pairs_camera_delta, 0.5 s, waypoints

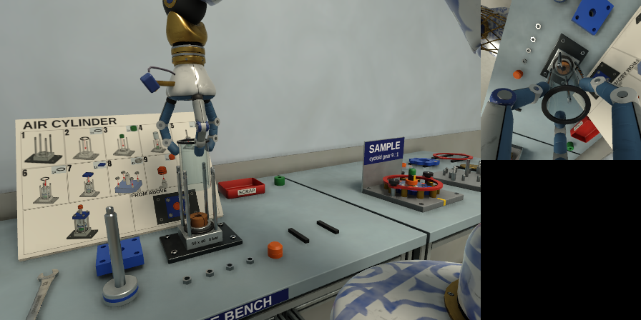R -87 -24 514, 3 98 20, -43 -16 89, 51, tips 0 -26 146, 32 18 147, -33 18 146. Base. Camera 1126, -4 -98 -20

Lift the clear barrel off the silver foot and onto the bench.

position x=+12 y=-53 z=-1 rotation rx=-0.2 ry=+0.0 rz=-0.1 grip=-14 thumb thumb_x=+0 thumb_y=+11 thumb_z=-4 index index_x=-17 index_y=-9 index_z=-5 middle middle_x=+18 middle_y=-9 middle_z=-6 | base forward=+0 left=+0 turn_left=+0.0
